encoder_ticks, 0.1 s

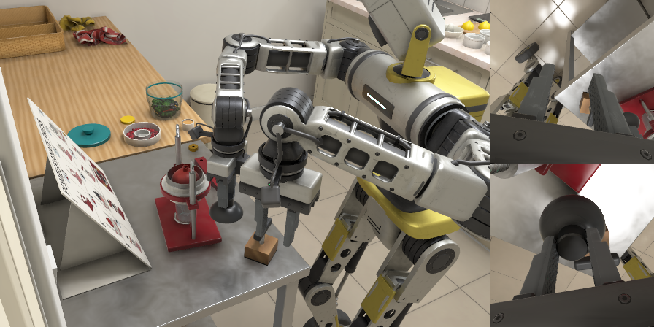R joints 96 11 -94 83 -84 88 -68, 456 7 157, 0 0 -100, -65 -76 0, 29. L joints 114 51 -94 88 105 -105 -97, 465 281 293, 0 0 -100, 69 -72 0, 36. Torso joints 439. Base. Camera 719 794 803, -30 -77 -56, -94 33 4
3140,2173,982,2987,1092,3051,1272,29,3344,2623,975,3050,3242,856,940,36,439,0,0,2048

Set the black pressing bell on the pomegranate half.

3180,2251,1014,3050,1127,3103,1148,24,3344,2623,975,3050,3241,856,940,36,439,0,0,2048
